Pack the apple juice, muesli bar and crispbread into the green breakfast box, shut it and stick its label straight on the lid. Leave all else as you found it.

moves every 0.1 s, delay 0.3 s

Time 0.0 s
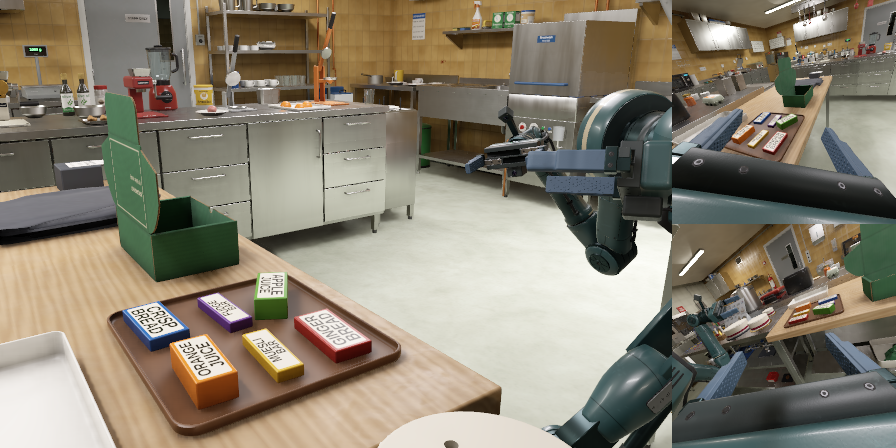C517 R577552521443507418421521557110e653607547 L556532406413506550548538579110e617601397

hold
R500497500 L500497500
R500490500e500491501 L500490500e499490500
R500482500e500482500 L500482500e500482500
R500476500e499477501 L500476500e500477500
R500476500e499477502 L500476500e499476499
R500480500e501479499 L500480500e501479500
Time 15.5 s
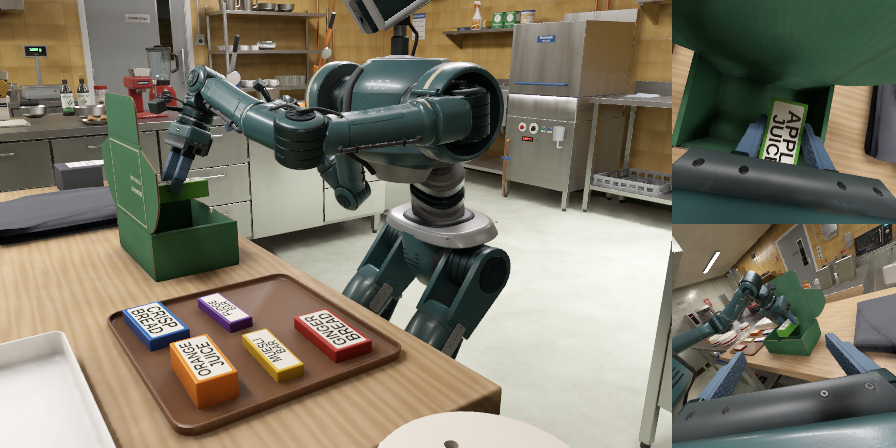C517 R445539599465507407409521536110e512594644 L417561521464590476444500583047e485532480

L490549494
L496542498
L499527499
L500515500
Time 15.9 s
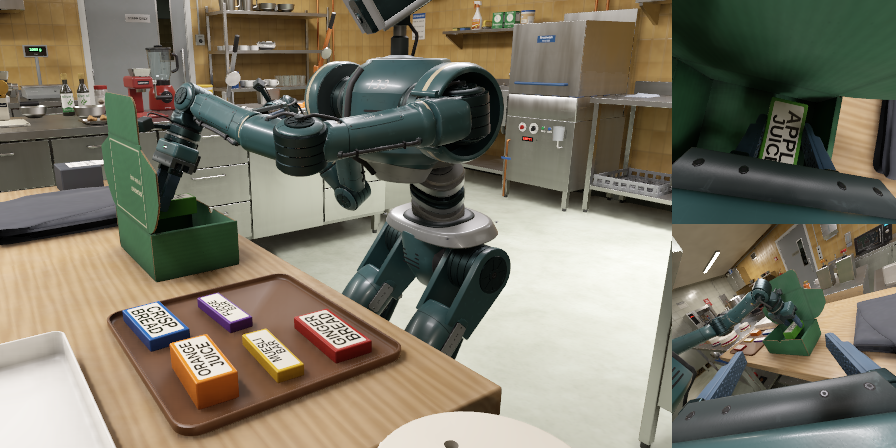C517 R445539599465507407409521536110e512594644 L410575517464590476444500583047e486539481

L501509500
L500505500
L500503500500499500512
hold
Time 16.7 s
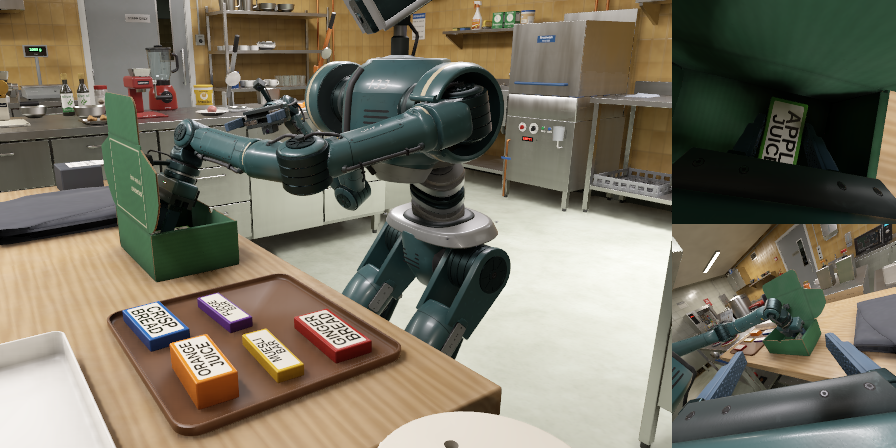C517 R445539599465507407409521536110e512594644 L409587516464590476444500583059e487544481

L504479502
L508459502500501500500
L518454493500506500500
L528465481500512500500
L537479469501516500500
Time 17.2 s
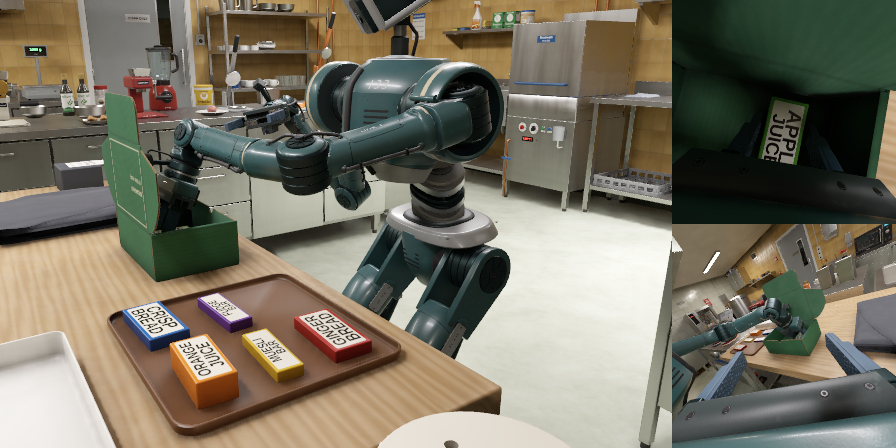C517 R445539599465507407409521536110e512594644 L410581517464590476444500583059e486540480

L541487463501519500497
L544493460500520500500
L545493460500521500500
L545494460500521499500
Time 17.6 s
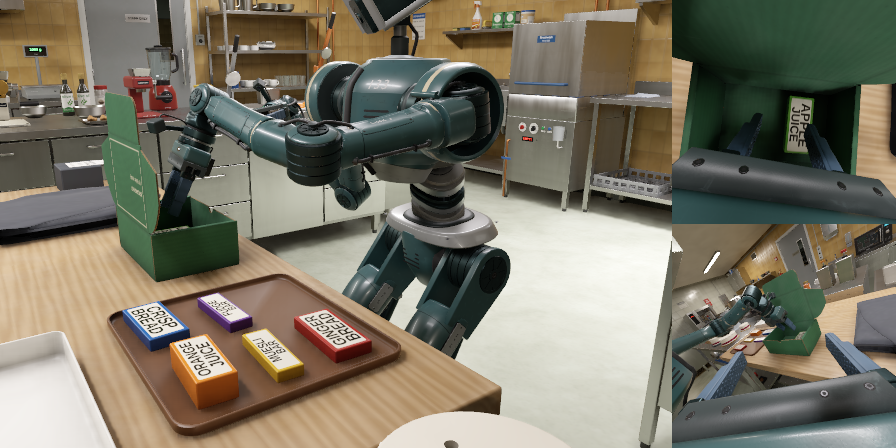C517 R445539599465507406409521535110e512594644 L423568508460590483460499591059e497538461

L545494459501521499500
L543494458501521500500
L541495456501522500500
L537498454500522500500
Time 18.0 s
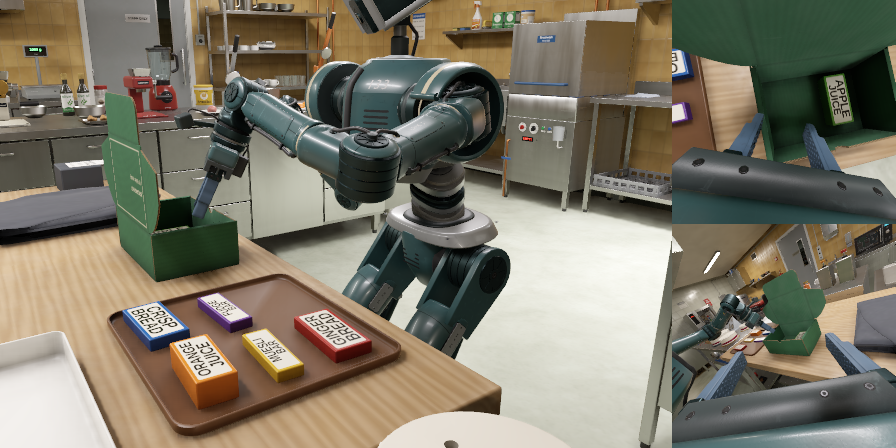C517 R445539599465507406409521535110e512594644 L441565491456590495488499599056e520538441

L532502452500521500500
L528505448501521500500
L523508445501522500500
L518510444500522500500
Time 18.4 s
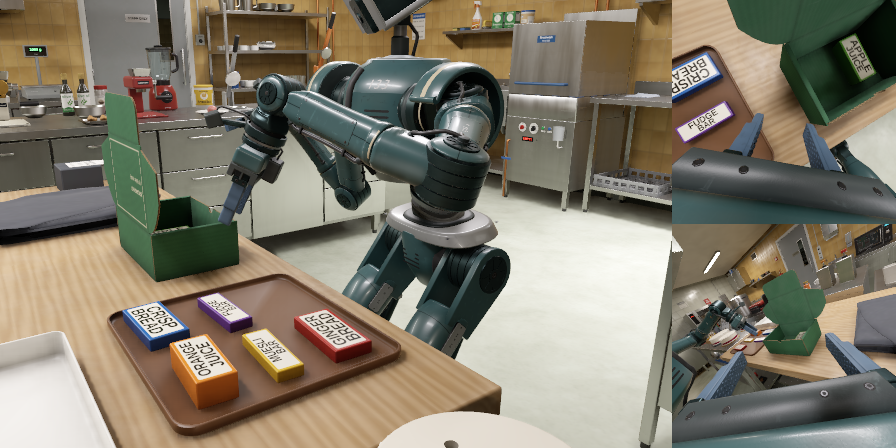C517 R445539599465507406409521535110e512594644 L457563472456589509519499598056e548538432

L516511444500521500500
L516511442500521501500
L516511443500521501500
L516511442500521501500
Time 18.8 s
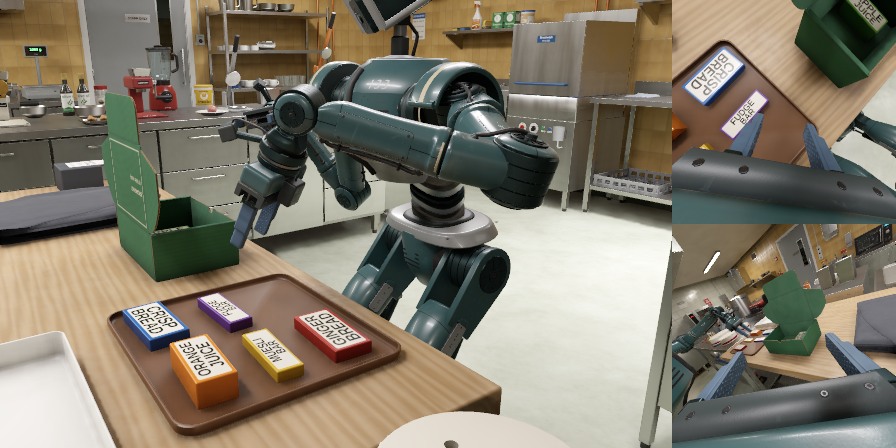C517 R445539600465507407409521535110e512594644 L466566449460589523548499588056e562537431

L516511444500521501500
L516511443499521501500
L515511446499520500500
L509507466499513500500
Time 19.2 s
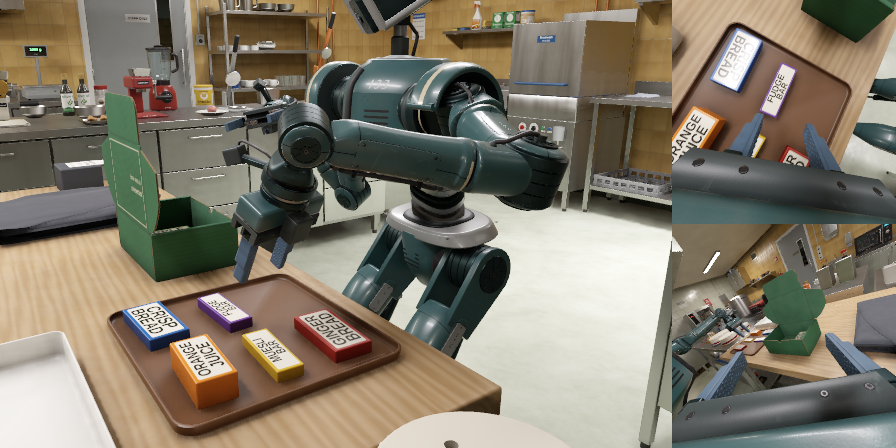C517 R445539599465507407409521536110e512594644 L473571425468588534571499570056e560538432

L503503486
L500500498
hold
hold
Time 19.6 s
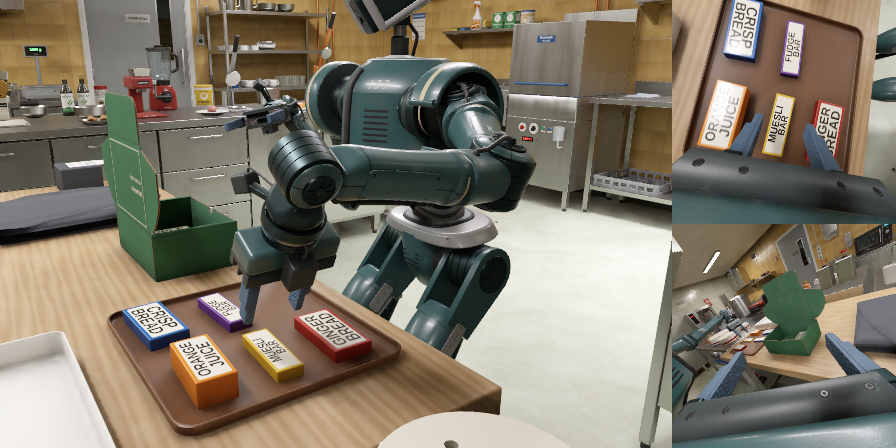C517 R445539599465507407409521536110e512594644 L478575408475588541585500552056e551538432

hold
L497510506500501500497
L494521511500501500496
L492530513
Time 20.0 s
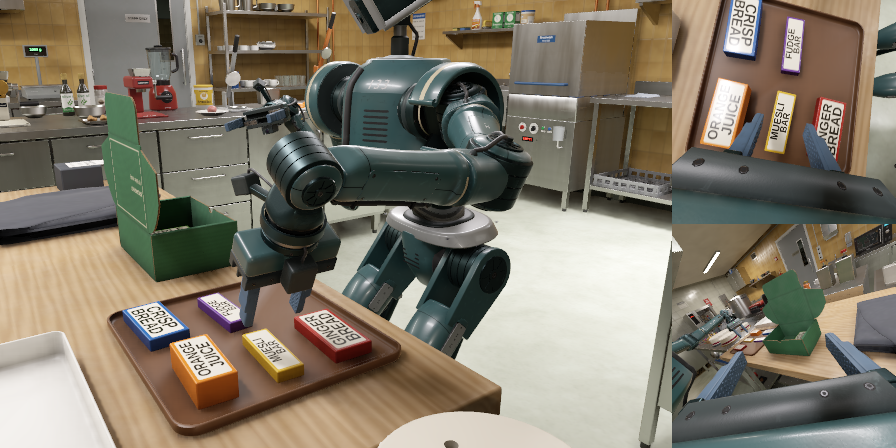C517 R445539599465507407409521536110e512594644 L478574407475588540585500552056e551538432

L494529510500500500497
L496521507
L499511503500500500497
L500506500
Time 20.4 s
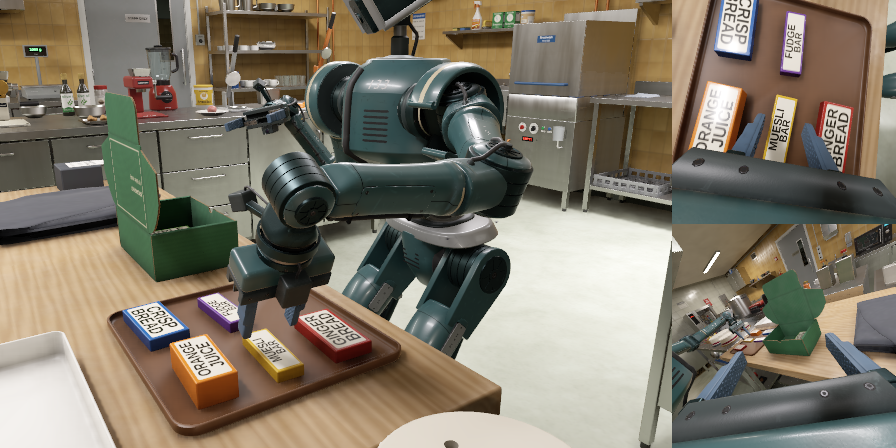C517 R445539599465507407409521536110e512594644 L476583411476588540586500551049e551542432

L501505499500500500497
hold
L500501500500500500497
hold
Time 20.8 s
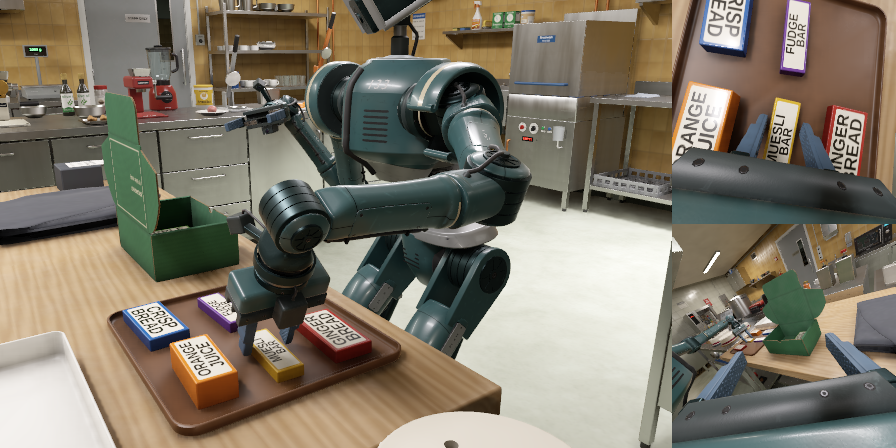C517 R445539599465507407409521536110e512594644 L475588412476588540586500551043e551543433

L500500500500500500497
hold
L500500500500500500497
hold
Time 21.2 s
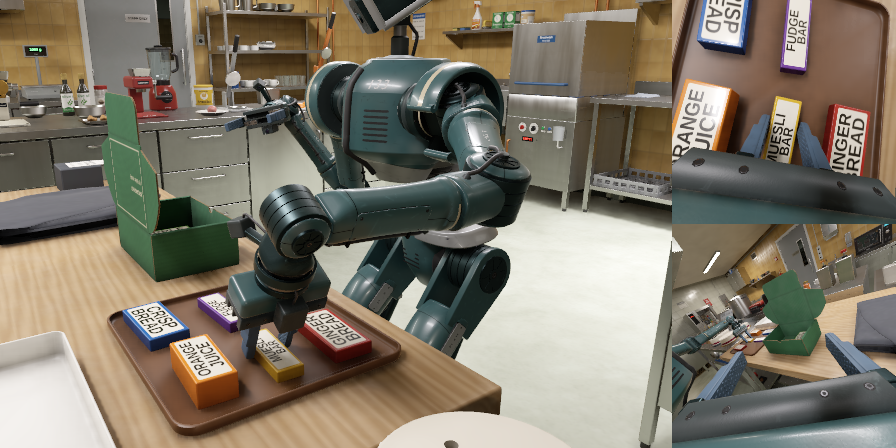C517 R445539599465507407409521536110e512594644 L475589412476588540586500551037e551543433

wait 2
L499482501
L498465505500499500500
L494462523500492500500
L489472543500484500500
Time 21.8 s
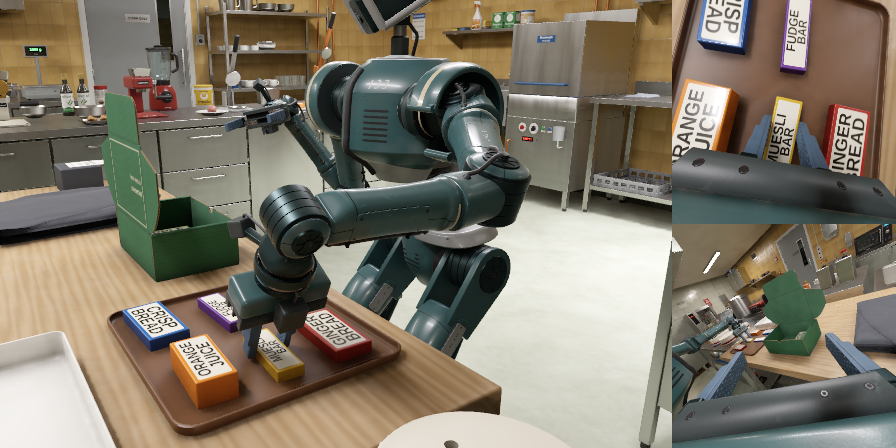C517 R445539599465507407409521536110e512594644 L475587413476588540586500551036e551543433

L486480555500479500500
L485483558500477500500
L485485559500477500500
L485486559500477500500
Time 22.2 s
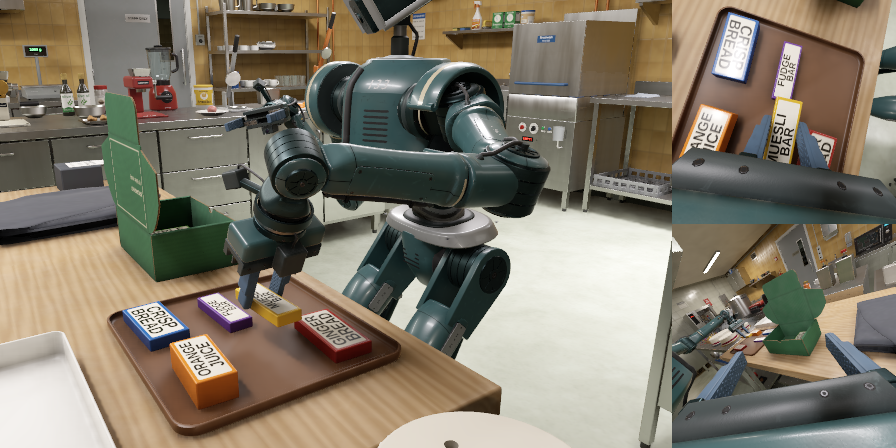C517 R445539599465507407409521535110e512594644 L471574427469588534574500567036e559539432

L484485560500477500500
L484485558501477500500e481497499
L481487557501477500500
L478489556500477500500
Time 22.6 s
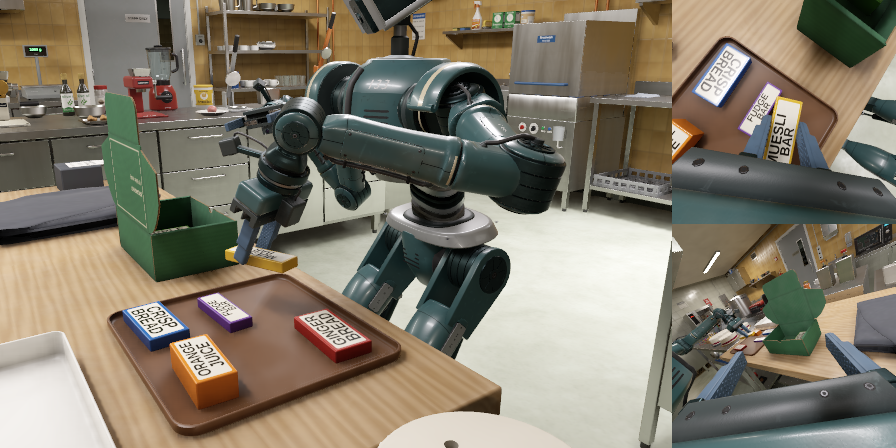C517 R445539599465507407409521536110e512594644 L465567451459589522549501587036e560539432

L473492554500477500500
L468494551500477500500
L463497549500477501500
L461500546500477501500
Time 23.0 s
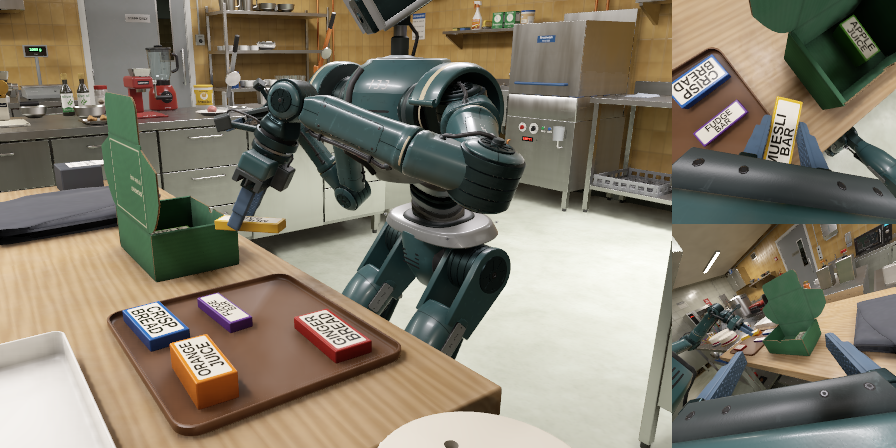C517 R445539599465507407409521536110e512594644 L456563475454589508518500598036e542539433

L460501545500477500500
L459501544500477500500
L458502546500477501500
L458502546500478501500
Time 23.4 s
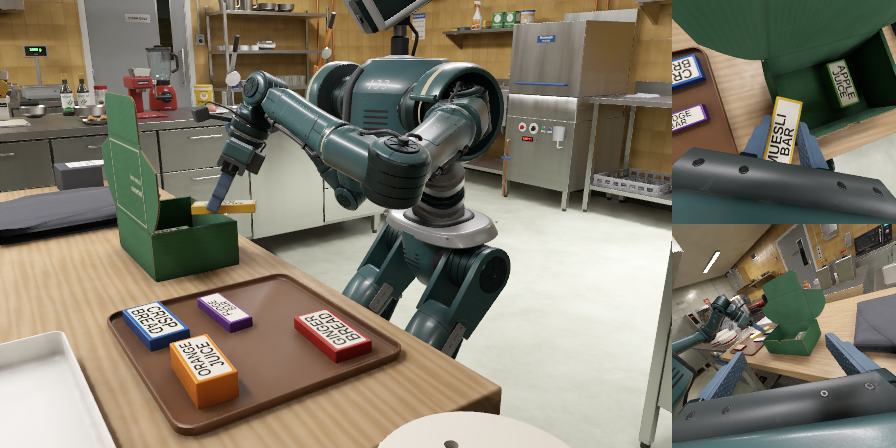C517 R445539599465507407409521536110e512594644 L440562495454589493486500599036e513539446

L459501545500478501500
L461501543500479501500
L476501528500487500500
L491500510
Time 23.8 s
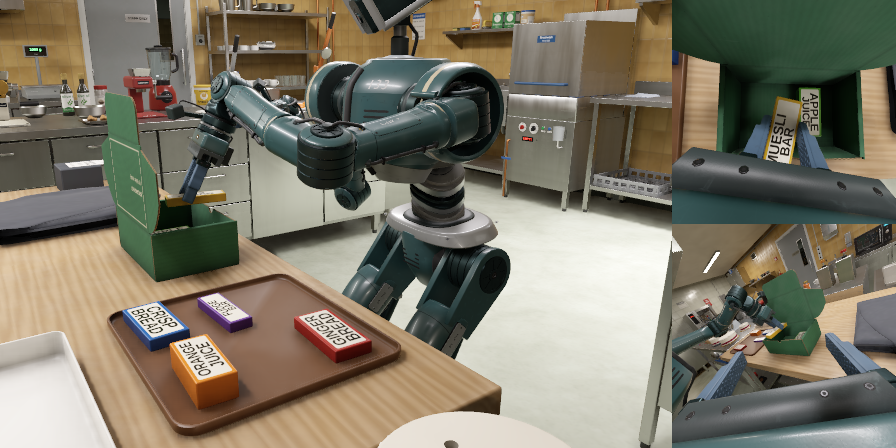C517 R445539599465507407409521536110e512594644 L423563514459588479455500589036e491536469

L499500499501499501500
hold
hold
hold
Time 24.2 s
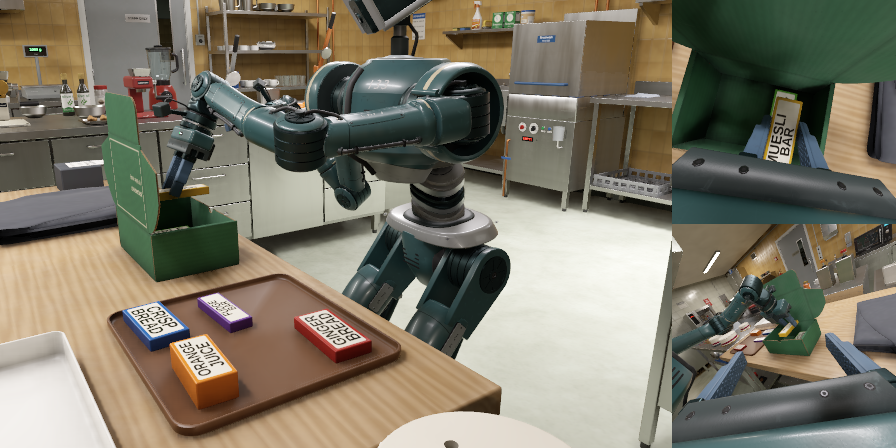C517 R445539599465507407409521536110e512594644 L417563521461588474444500583036e486534480

hold
L490508494
L481516488
L481526487
L486530491
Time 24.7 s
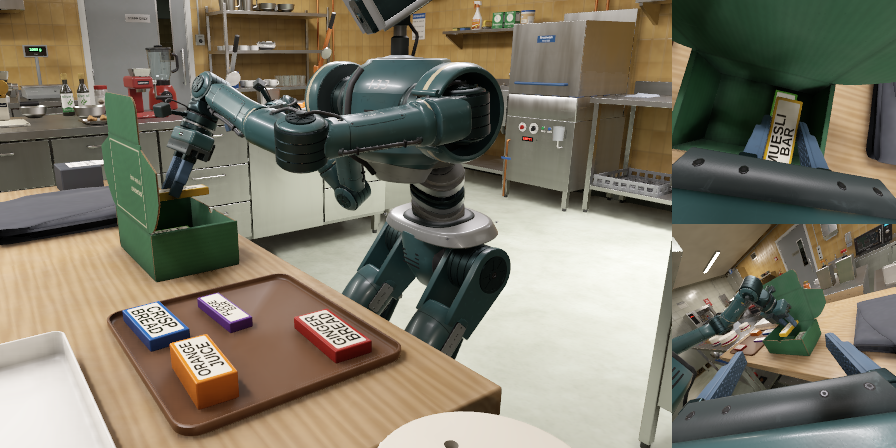C517 R445539599465507407409521536110e512594644 L417564521461588474444500583036e486534480

L493528495500500500500
L498522498
L500514500
L500509500
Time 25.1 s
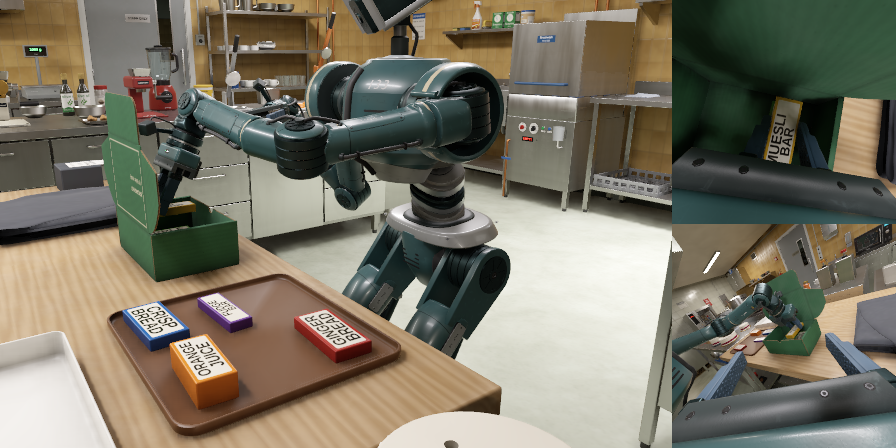C517 R445539599465507407409521536110e512594644 L409574516461588474444500583036e486539480

L500505500
L500503500500500500511
hold
hold
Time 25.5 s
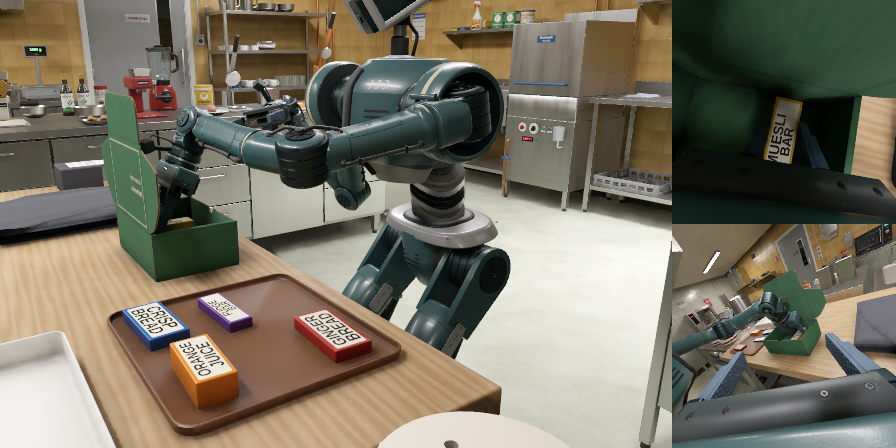C517 R445539599465507407409521536110e512594644 L409580516461588474444500583036e486541480

hold
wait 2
L508481500500501500500
L517464498500503500507
L528466485500510500500
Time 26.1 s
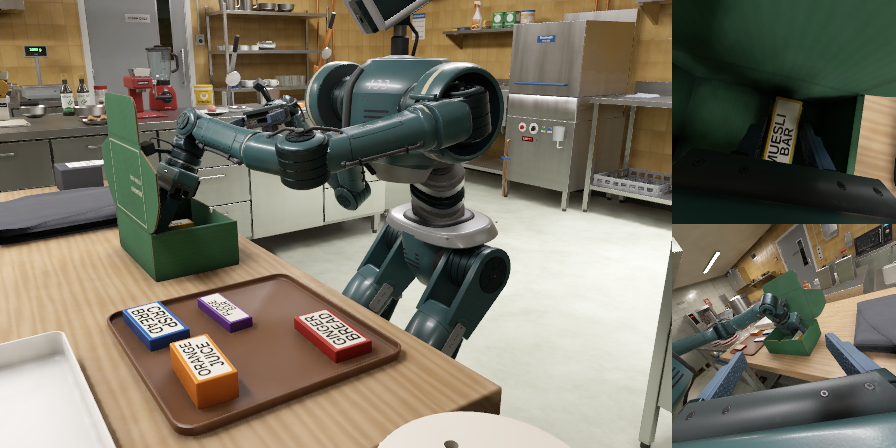C517 R445539599465507407409521536110e512594644 L409581516461588474444500583047e486541480

L537481471500518500507
L542490463500522500500
L545492462501523499505
L545492462501522499500
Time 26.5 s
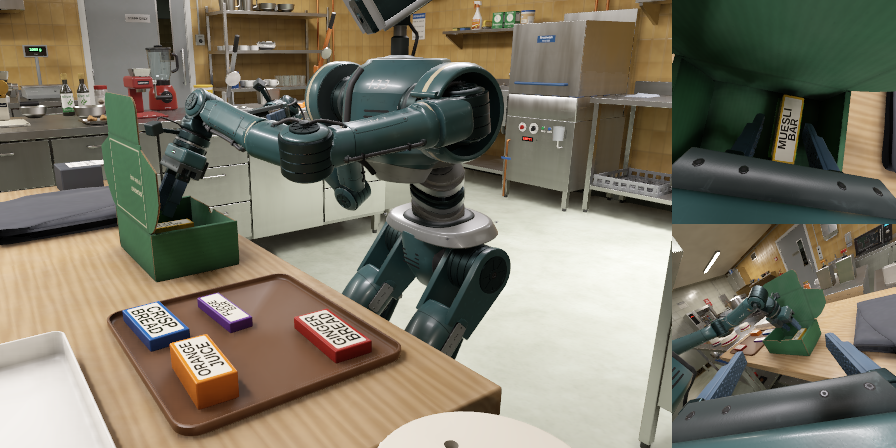C517 R445539600465507407409521535110e512594644 L417569513458588478452500588058e492537467

L545492461501522499506
L542494461500523500500
L539495458500524500503
L530498454501525500500
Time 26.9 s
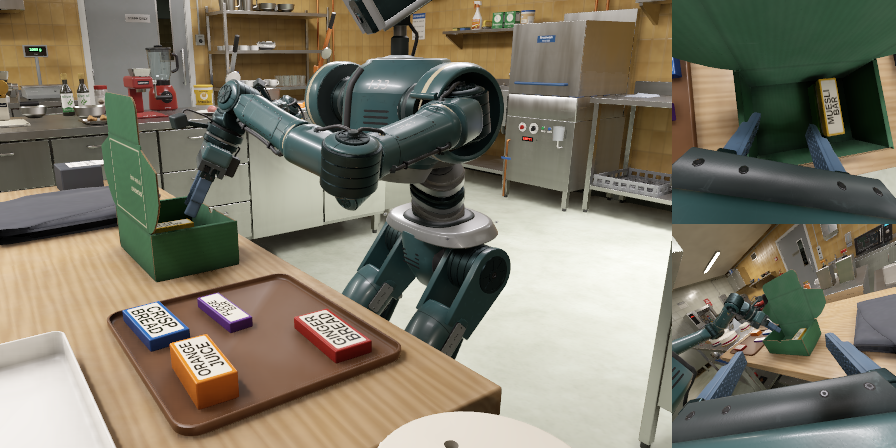C517 R445539599465507406409521535110e512594644 L435565497453588492482499598068e514538445

L519501449501526499500
L504506446500526499500
L493509445500525500500
L485512447500524501500
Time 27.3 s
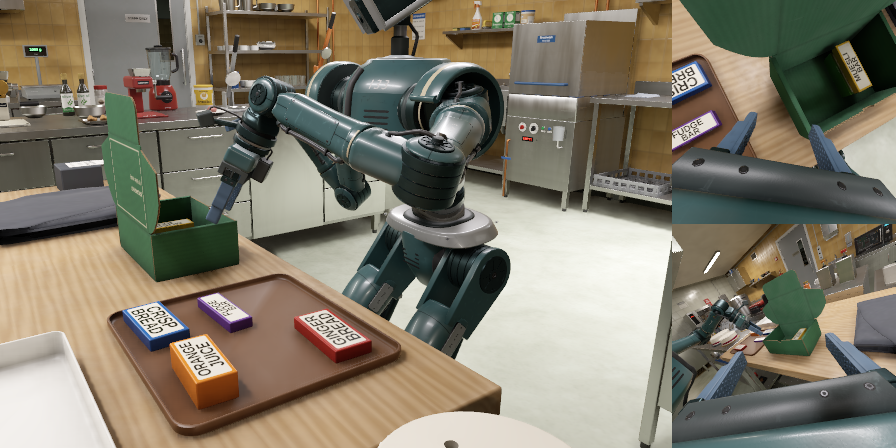C517 R445539599465507406409521535110e512594644 L450563478453588509517499599073e539538434

L480513447500523501500
L479513449500522501500
L479512449500521500500
L483510457499518500500
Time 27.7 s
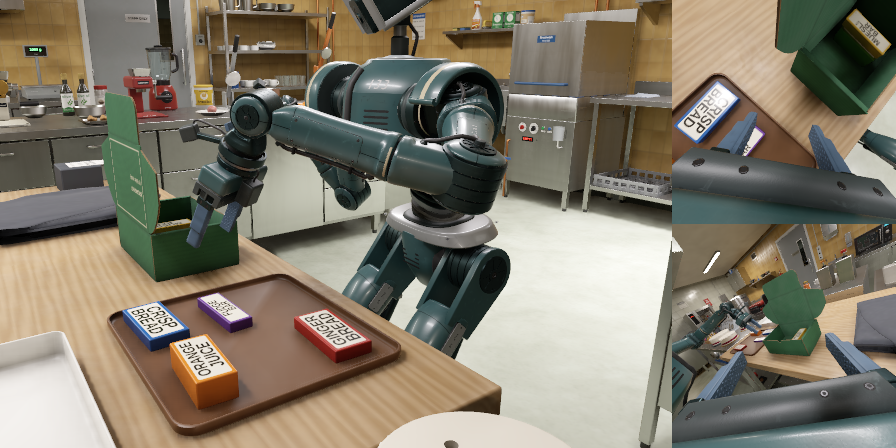C517 R445539599465507407409521536110e512594644 L447567455459588525550499586073e541540434

L485509464499515501500
L487508468499513501500
L490506474499510500500
L495503487
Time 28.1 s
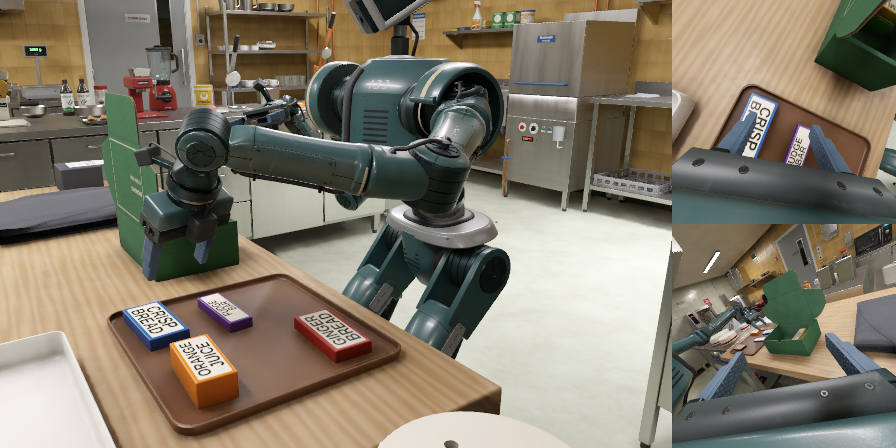C517 R445539599465507407409521536110e512594644 L439572436467587536572499569073e527538438

hold
hold
L499500500499500500500
L499500500
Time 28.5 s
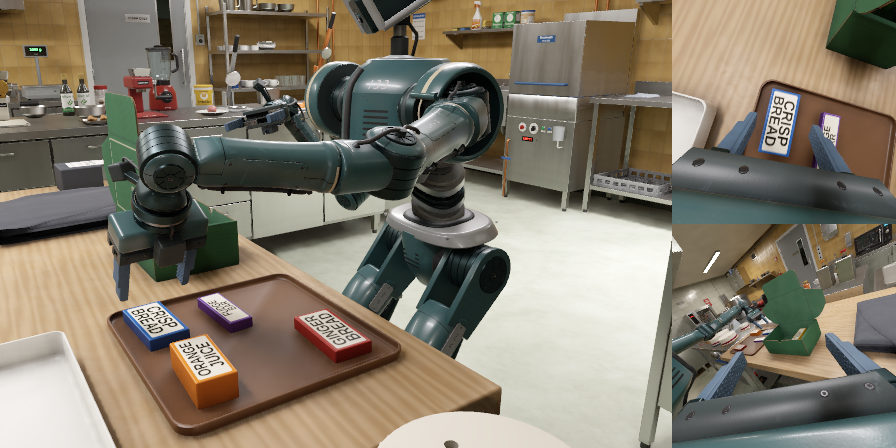C517 R445539599465507407409521536110e512594644 L436574428471587539580499560073e518536442

hold
hold
L495511506500501500497
L491523511500501500496
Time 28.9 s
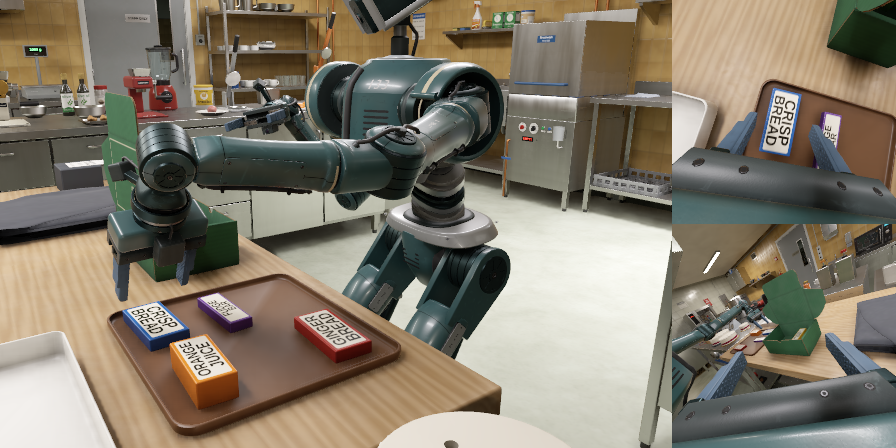C517 R445539599465507407409521536110e512594644 L436574428471588539580500560073e518536442

L490532513
L493530509500500500497
L496521506
L498511502500500500497
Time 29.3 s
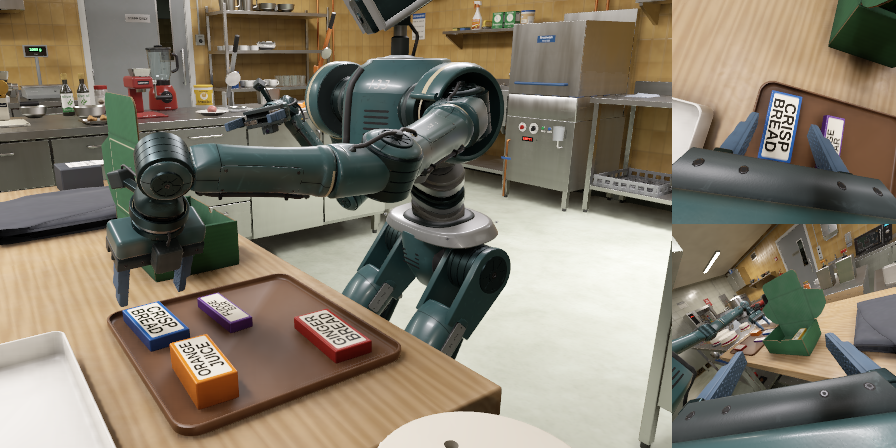C517 R445539599465507407409521536110e512594644 L433580431471588539580500560069e516539444

L500505500
L500504500500500500497
L500503500
L500501500500500500497
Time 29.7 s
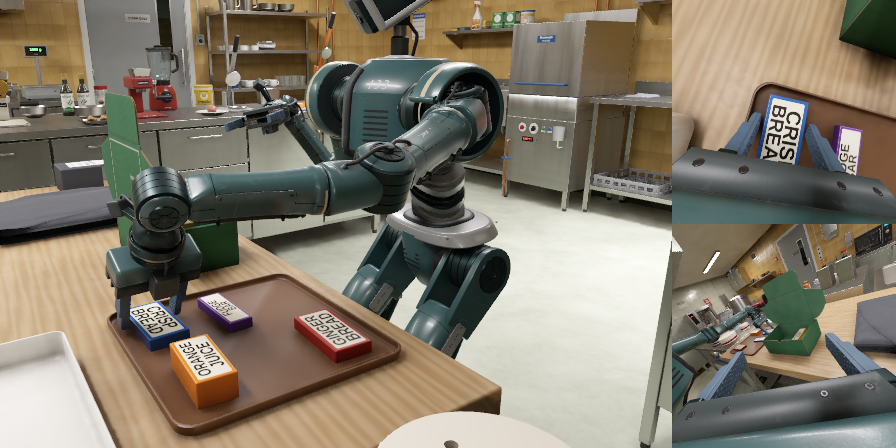C517 R445539599465507407409521536110e512594644 L432588433471588539580500560063e515542445

hold
L500500500500500500497
hold
L500500500500500500497
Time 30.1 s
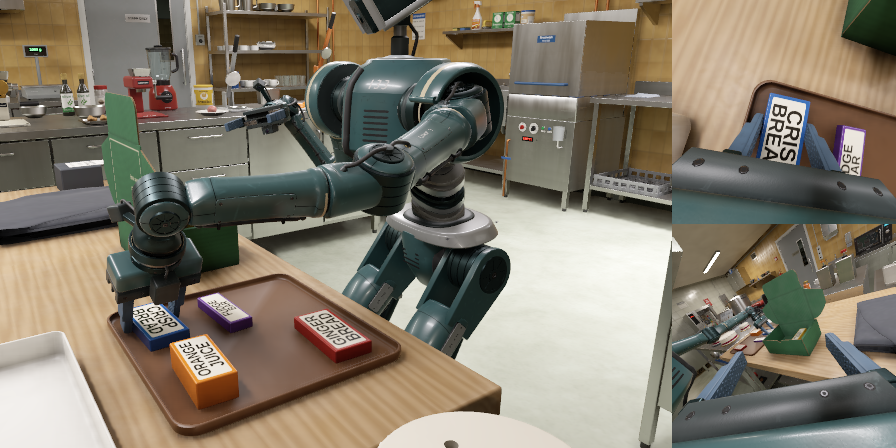C517 R445539599465507407409521536110e512594644 L432589433471588539580500560057e515542445

hold
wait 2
R483497484504497500494 L501482501
R466494469509493499488 L502465503500499500500
R464493467510493499500 L505466512500493500500
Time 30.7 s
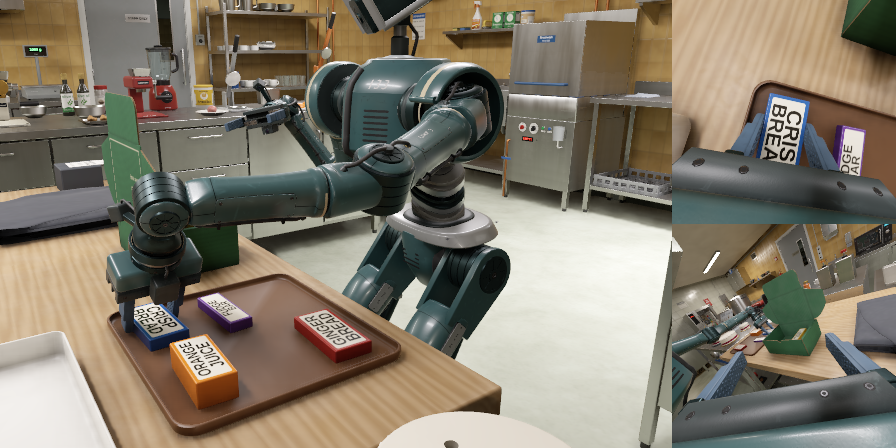C517 R445539599465507407409521536110e512594644 L432589433471588539580500560054e515542445

R471494474508495499500 L510479522500488500500
R475495476507495500494 L515485527500485500500
R471494474507495500500 L517485533500482500500
R466494470508494499500 L520485541500478500500
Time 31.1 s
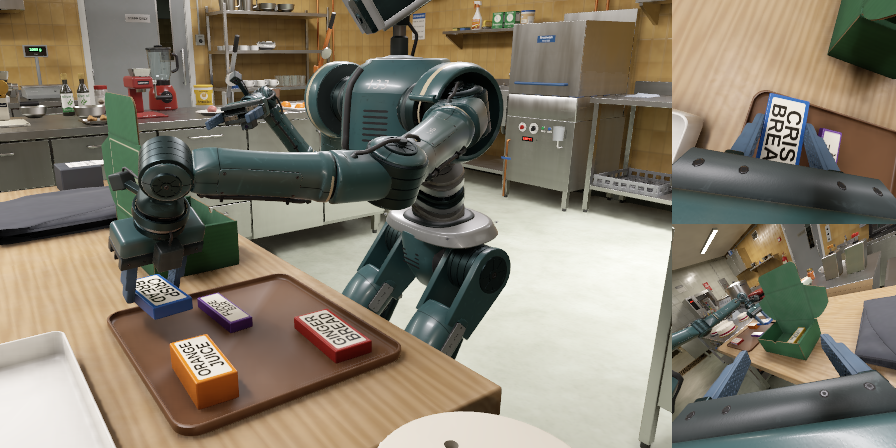C517 R432537587474518405406518529098e490586657 L434577438468588536575500566054e523540440

R465493468509493499494 L522485544501477500500
R467493471509494499500 L521487540501478500500
R469494473508494500500 L519488537501480500500
R472494475507495500494 L516489535500481500500
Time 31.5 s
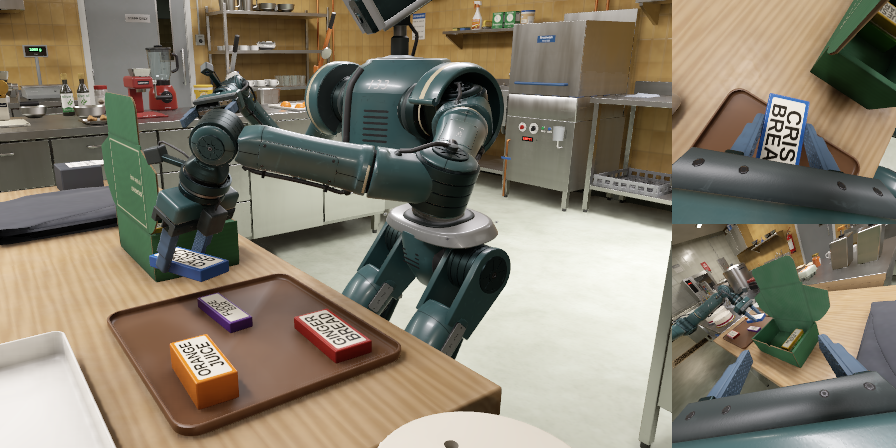C517 R419534575483530406404516522086e469570664 L442570453459588525552501585054e538540434

R475495478506496500500 L511490531500483500500
R477495481505497500500e470483481 L507492528500484500500
R477496482505496500500e468502467 L505492527501484500500
R476495479506495499494e464511453 L502493531501482499500
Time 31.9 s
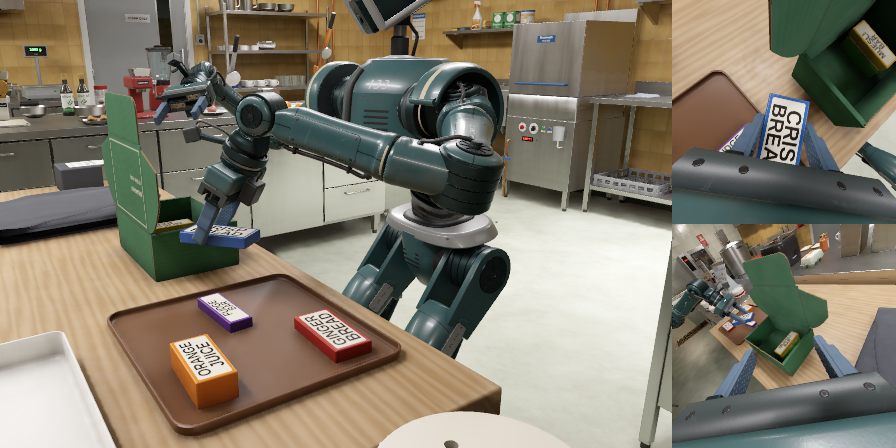C517 R408532565490540409402514517080e454550664 L449566467453587512527501596054e542539433

R469494472508494499500e459504440 L492494539500476499500
R463494467511492500491 L480495546500470500500
R466500471514488503500 L467498546500468500500
R473505478517483507490 L459500544500469500500
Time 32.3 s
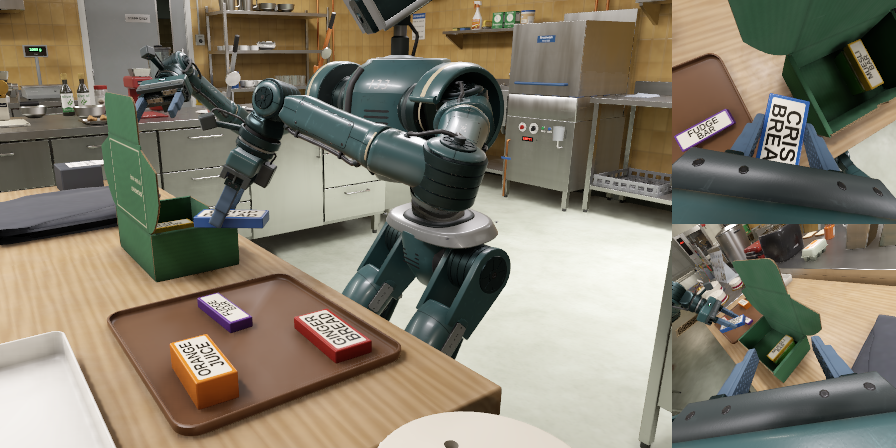C517 R397530556497548412402515511074e438552646 L449563481452588500499500600054e532538436

R479509486520479510500 L456502542499471500500
R483510491522477511488 L459503538499473501500e446487553
R485512493522476512500 L475502524500483501500
R484513494522475512487e496455455 Le491496511
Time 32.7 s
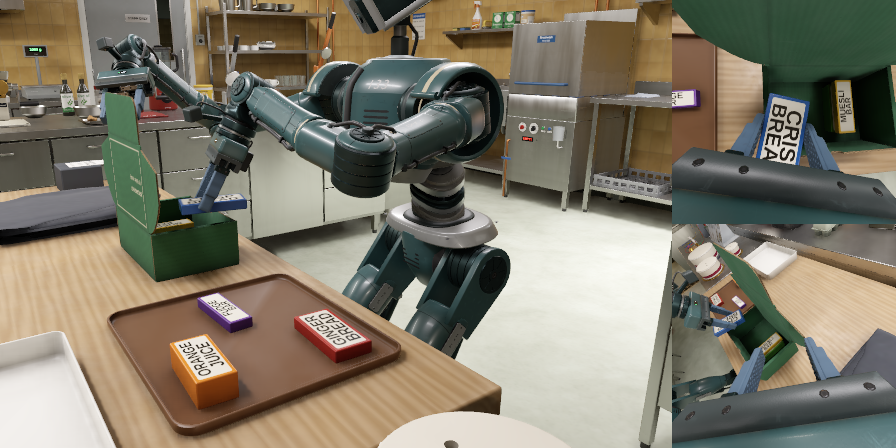C517 R385532546512568427401507490055e426539623 L433563499457588479457500590054e503536454

R483513494522475512500
R484511496520478511500
R490508498512487507500
R496503500505495503500
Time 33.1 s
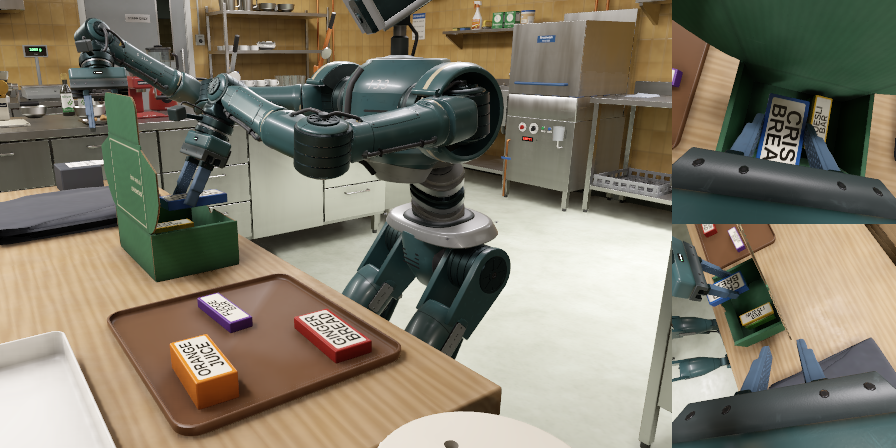C517 R377538543520591463412500453034e424521603 L427564506460587473444500583054e495533463

hold
hold
hold
hold
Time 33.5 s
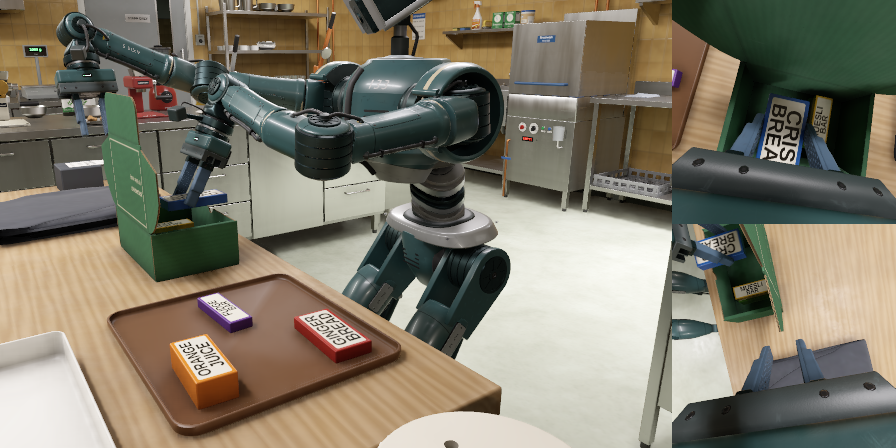C517 R376539544519594472416500446034e426515594 L427564506460587473444500583054e495533463

L498502499
L488514491
L479529485
L481544486
L489551492
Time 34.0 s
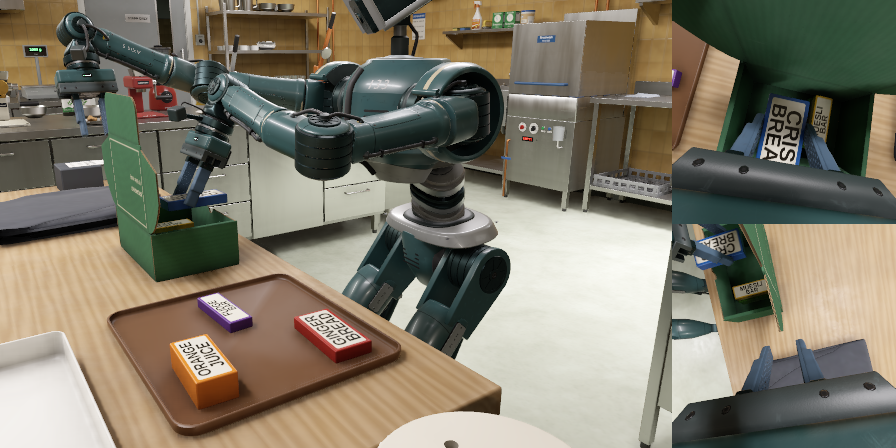C517 R376539543519594472416500446034e426515594 L426564505460587473444500583054e495534463

R500500500 L496543497
L499527499
L500515501
L501509500
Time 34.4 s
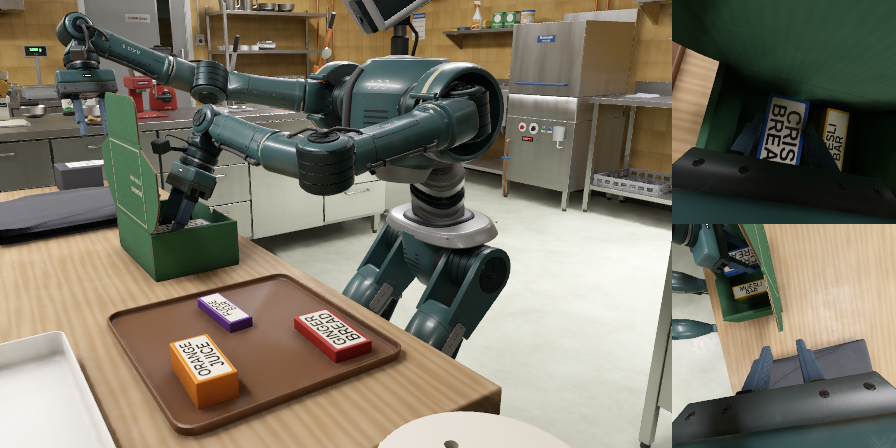C517 R376539543519594472416500446034e426515594 L420582500460588473444500583054e496543463

L500505500
L500502500500500500512
L500501501
hold
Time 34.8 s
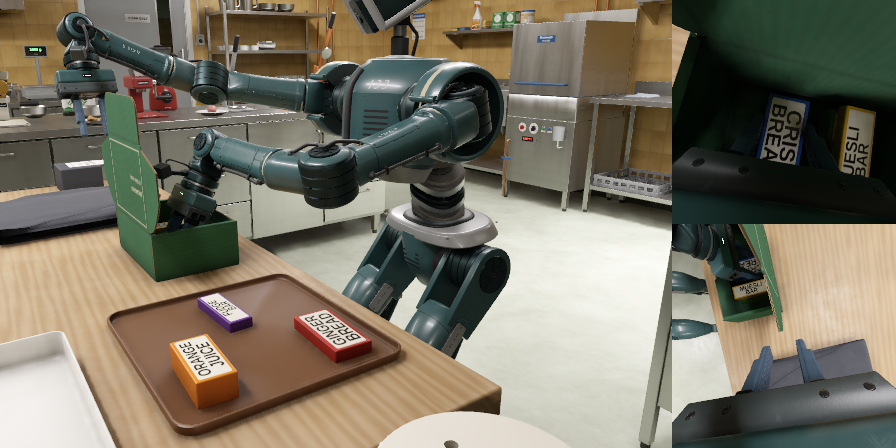C517 R376539543519594472416500446034e426515594 L420589500460587473444500583054e497545463

hold
hold
hold
L502479501
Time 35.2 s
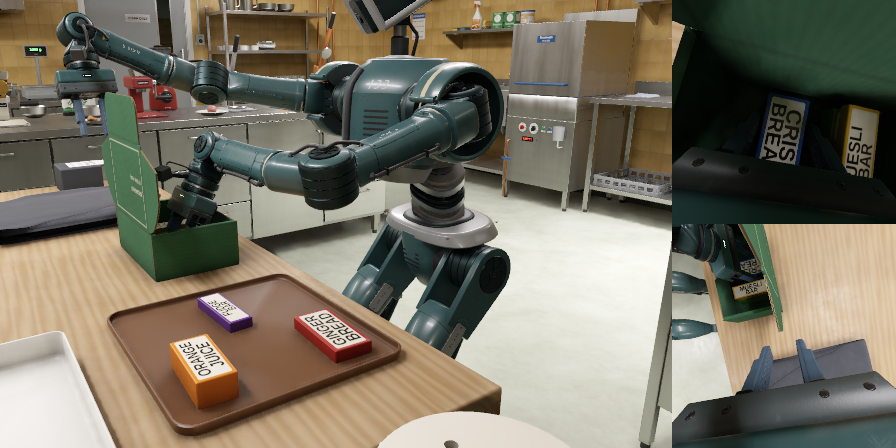C517 R376539543519594472416500446034e426515594 L420589500460587473444500583066e497545464

L505459502500501500500
L507449501500503500500
L508452498500506499490
L510455492500517498500
L513458487500527496486
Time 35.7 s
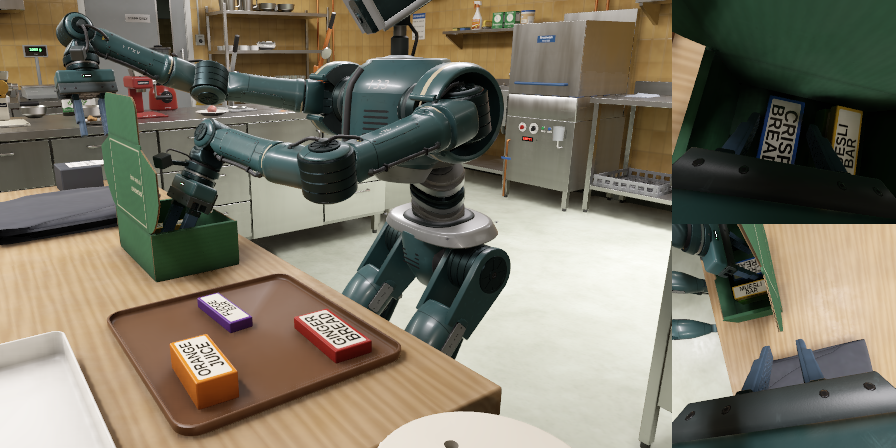C517 R376539543519594471416500446034e426515594 L421578501459587473445500583066e496539462

L515458483500533496500
L515460483500534496492
L515461481499534496500
L513462480499534496494
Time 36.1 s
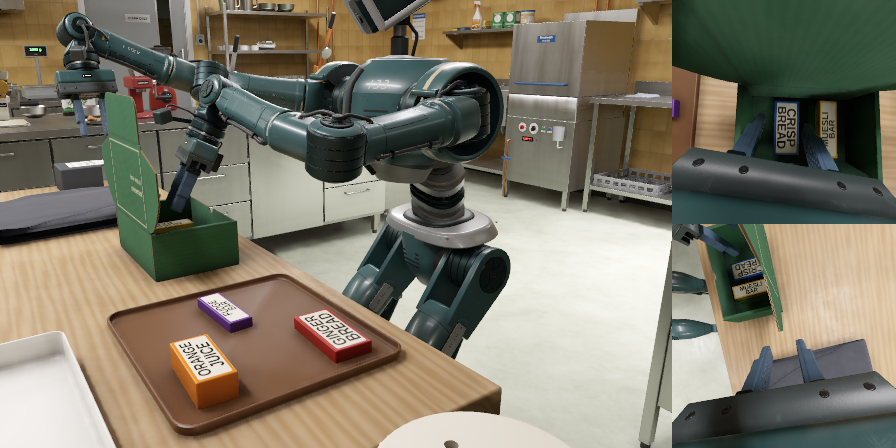C517 R376539543519594472416500446034e426515594 L426560497457589485470502595048e503530453

L509466477500534496500
L504471473500534496500
L497477467500534496500
L491482463499534496500
